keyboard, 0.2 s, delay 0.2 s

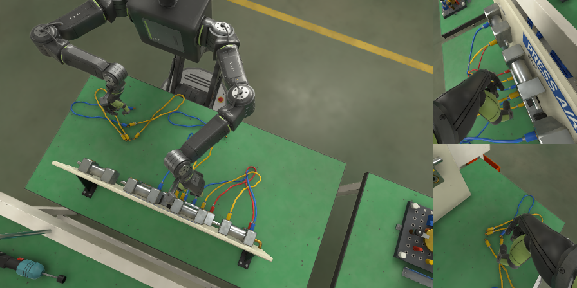R -394 1099 392, 32 88 -36, -93 37 8, 14, tips 17 26 106, 17 67 108, 7 43 74, -10 40 66, -22 39 59. L -114 1048 74, -43 90 -12, -87 -37 32, 15, tips 17 -26 106, 17 -69 108, 6 -44 69, -10 -41 61, -22 -40 55. Base. Camera 2110, 0 97 24, 100 0 0

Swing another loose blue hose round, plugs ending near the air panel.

R> d41 f27 w8 k1 q7 j5 L> d8 r4 w17 k1 x1 ring 0 0 1 little 0 0 1
